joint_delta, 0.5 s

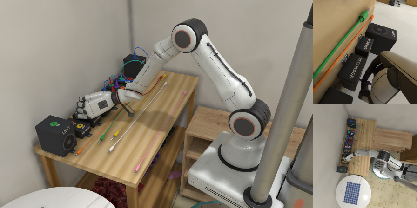R joints -2 40 106 -38 -57 -34, 807 166 904, 93 4 -36, -4 100 0, 0, tips 24 54 154, 26 79 158, 10 64 89, -14 61 80, -31 59 72. Torso joints 503. Base. Camera -112 773 1620, 50 -67 -55, -80 -60 1

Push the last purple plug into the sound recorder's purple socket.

R500500500500501499500t504512494i503486491m500501499r499501499l500501499
